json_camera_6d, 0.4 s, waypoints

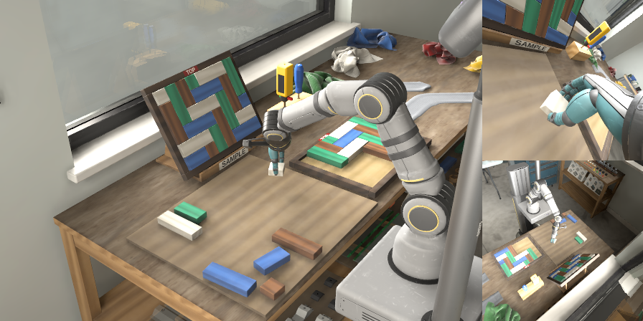R 100 17 1637, 5 85 52, 17 -52 84, 36, tips 13 15 105, 18 64 105, 3 64 105. Base. Camera 959, -3 -85 -52
{"arm": {"position": [0.100, 0.017, 1.637], "rotation": [-0.985, -0.051, 0.168, 0.169, -0.521, 0.837], "gripper": 0.036, "thumb": [0.013, 0.015, 0.105], "index": [0.018, 0.064, 0.105], "middle": [0.003, 0.064, 0.105]}, "base": [0.000, 0.000, 0.000]}

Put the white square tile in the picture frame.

{"arm": {"position": [0.152, -0.030, 1.709], "rotation": [-0.935, 0.220, -0.277, -0.352, -0.497, 0.793], "gripper": 0.022, "thumb": [0.014, 0.029, 0.102], "index": [0.018, 0.056, 0.104], "middle": [0.003, 0.059, 0.104]}, "base": [0.000, 0.000, 0.000]}
